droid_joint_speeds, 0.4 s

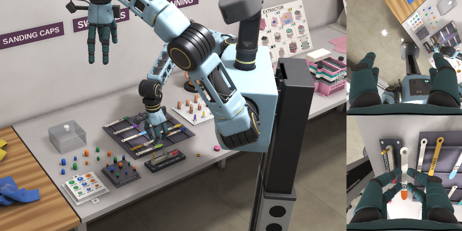R joints 84 56 -112 122 -100 72 -63, 337 -193 93, -14 0 -99, 64 -76 -9, 7, tips 19 -11 131, 19 12 131, -19 11 131, -19 -11 131. L joints 154 6 -139 46 -23 115 -64, 454 141 624, 0 0 -100, 0 -100 0, 112, tips 19 66 131, 19 -66 131, -19 -66 131, -19 66 131. Torso joints 770. Base. Camera 187 1280 1168, 5 -84 -55, -100 -8 3

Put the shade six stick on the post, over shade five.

[-0.05, -0.13, 0.01, 0.05, 0.01, 0.00, 0.17, 1.00, 0.000, 0.000, 0.000, 0.000, 0.000, 0.000, 0.000, 0.000, 0.000, 0.000, 0.000, 0.000, 0.00, 0.00, 0.00, 0.00, 0.00, 0.00, 0.00, 0.00, 0.000, 0.000, 0.000, 0.000, 0.000, 0.000, 0.000, 0.000, 0.000, 0.000, 0.000, 0.000, 0.000, 0.000, 0.000, 0.000]
